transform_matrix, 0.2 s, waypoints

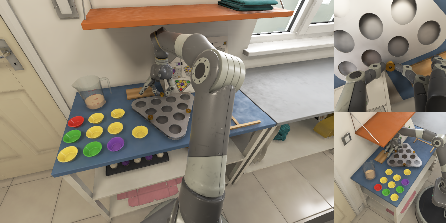R 625 -221 808, 1 2 -100, 69 72 2, 22, tips 0 -24 175, 30 111 168, 0 22 178, -30 111 168. Base. Head -31 42. Camera 11 114 1299, 63 -38 -67, -52 -86 0
matrix: -0.722 0.691 0.012 0.625 0.692 0.722 0.016 -0.221 0.002 0.021 -1.000 0.808; gripper: 0.022; thumb: 0.000 -0.024 0.175; index: 0.030 0.111 0.168; middle: 0.000 0.022 0.178; ring: -0.030 0.111 0.168
base: 0.000 0.000 0.000
head: -0.542 0.737

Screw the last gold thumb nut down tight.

matrix: -0.693 0.721 0.016 0.626 0.721 0.693 0.016 -0.223 0.001 0.023 -1.000 0.809; gripper: 0.023; thumb: 0.000 -0.026 0.175; index: 0.030 0.116 0.164; middle: 0.000 0.023 0.178; ring: -0.030 0.116 0.164
head: -0.540 0.737
